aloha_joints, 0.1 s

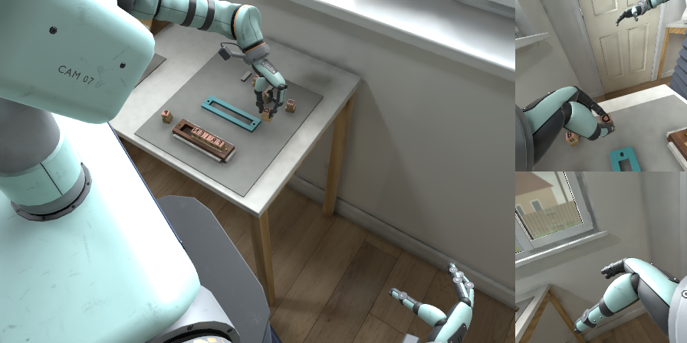R joints -10 55 -16 124 60 -16 63, 389 -210 163, 24 87 -43, 97 -23 6, 81, tips 13 -10 103, 18 89 104, 3 90 105. L joints 49 66 -71 74 -61 66 105, 430 296 68, -42 -26 -87, -56 83 2, 5, tips 13 -26 104, 13 -51 105, 5 -37 58. Torso joints 289. Base. Camera 85 -278 832, 26 49 -84, 84 -55 -6
[0.853, 1.156, -1.241, 1.290, -1.060, 1.161, 1.833, 0.06, 0.013, -0.026, 0.104, 0.013, -0.051, 0.105, 0.005, -0.037, 0.058, -0.177, 0.958, -0.272, 2.161, 1.053, -0.283, 1.105, 1.00, 0.013, -0.010, 0.103, 0.018, 0.089, 0.104, 0.003, 0.090, 0.105, 0.289, 0.000, 0.000, 0.000]

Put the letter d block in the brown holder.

[0.652, 1.383, -1.162, 1.594, -0.914, 0.773, 2.163, 0.00, 0.014, -0.035, 0.102, 0.014, -0.043, 0.103, 0.005, -0.037, 0.056, -0.176, 0.958, -0.272, 2.159, 1.054, -0.283, 1.105, 1.00, 0.013, -0.010, 0.103, 0.018, 0.089, 0.104, 0.003, 0.090, 0.105, 0.289, 0.000, 0.000, 0.000]
